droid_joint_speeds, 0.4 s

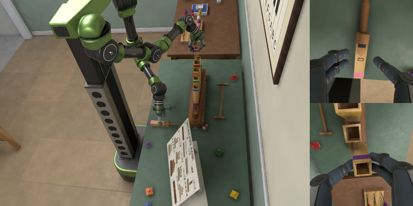R joints -60 46 51 -33 -77 -120, 469 332 306, -4 0 -100, -100 -2 4, 23, tips 0 -19 143, 12 21 146, -12 21 146. L joints -55 -9 89 29 -49 131, 257 -100 66, 0 0 -100, -1 -100 0, 46, tips 0 32 145, 12 -31 146, -12 -31 147. Torso joints 783. Base. Camera 583 -1117 1481, -21 62 -76, 98 16 -14

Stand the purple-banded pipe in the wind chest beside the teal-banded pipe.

[0.02, 0.05, -0.17, -0.01, 0.11, 0.05, 0.93, 0.000, 0.000, 0.003, 0.000, 0.000, 0.000, 0.000, -0.003, -0.005, 0.00, 0.00, 0.00, 0.00, 0.00, 0.00, 0.64, 0.000, 0.000, 0.000, 0.000, 0.000, 0.000, 0.000, 0.000, 0.000, 0.000, 0.000, 0.000, 0.000]
